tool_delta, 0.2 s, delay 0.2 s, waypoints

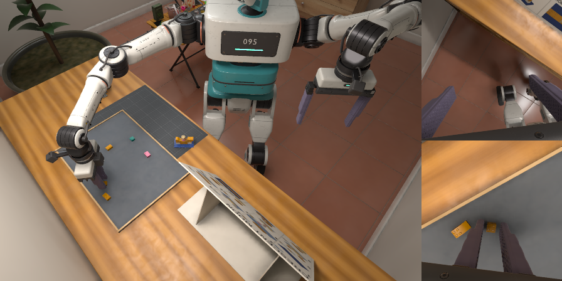R -392 837 447, 0 100 0, -13 0 99, 27. L 327 567 502, 0 100 0, -100 0 7, 128. Base. Camera 1665, 0 80 60, 100 0 0

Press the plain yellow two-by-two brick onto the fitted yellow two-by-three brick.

R500500508500500501500 L500500500 B500500500
